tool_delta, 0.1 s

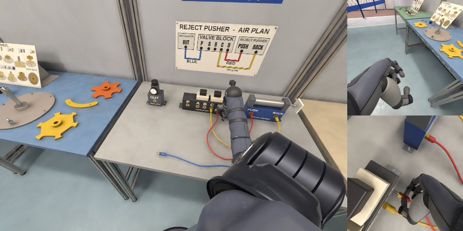R 260 600 604, -52 78 36, 82 57 -7, 2, tips 19 34 106, 18 57 108, 7 45 63, -10 43 55, -22 42 50. L -545 398 -52, 19 81 56, 97 -8 -22, 14, tips 17 -26 107, 17 -68 108, 7 -43 74, -10 -40 66, -21 -39 60. Base. Head -42 45. Camera 636, 0 71 70, 100 0 0

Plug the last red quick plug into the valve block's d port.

R501501500500500500498t500507496i501491494m500500500r499500500l500500500 L500500500500500500501t500500500m500500500r500500500l500500500 B500500500 E501500
